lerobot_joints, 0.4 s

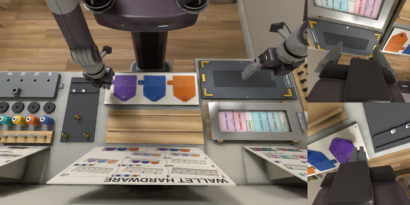R joints -5 18 32 111 -2 19 17, 373 -164 69, 0 -1 -100, -17 -98 1, 7. L joints 35 19 18 99 0 45 -35, 378 412 177, 0 0 -100, 0 -100 0, 94. Torso joints 749. Base. Camera 654 41 682, -32 -1 -95, -1 100 0
{"right_j1.pos": -4.9, "right_j2.pos": 18.3, "right_j3.pos": 32.0, "right_j4.pos": 111.1, "right_j5.pos": -1.9, "right_j6.pos": 18.9, "right_j7.pos": 16.7, "right_grip.pos": 8, "left_j1.pos": 35.0, "left_j2.pos": 18.6, "left_j3.pos": 17.8, "left_j4.pos": 99.0, "left_j5.pos": 0.0, "left_j6.pos": 44.7, "left_j7.pos": -35.0, "left_grip.pos": 100, "t1.pos": 748.9, "forward.pos": 0.0, "left.pos": 0.0, "turn_left.pos": 0.0}

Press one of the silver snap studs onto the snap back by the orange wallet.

{"right_j1.pos": -23.2, "right_j2.pos": 20.1, "right_j3.pos": 31.1, "right_j4.pos": 108.7, "right_j5.pos": 0.6, "right_j6.pos": 20.4, "right_j7.pos": 32.7, "right_grip.pos": 0, "left_j1.pos": 35.0, "left_j2.pos": 18.6, "left_j3.pos": 17.8, "left_j4.pos": 99.0, "left_j5.pos": 0.0, "left_j6.pos": 44.7, "left_j7.pos": -35.1, "left_grip.pos": 100, "t1.pos": 748.9, "forward.pos": 0.1, "left.pos": 0.2, "turn_left.pos": 0.0}
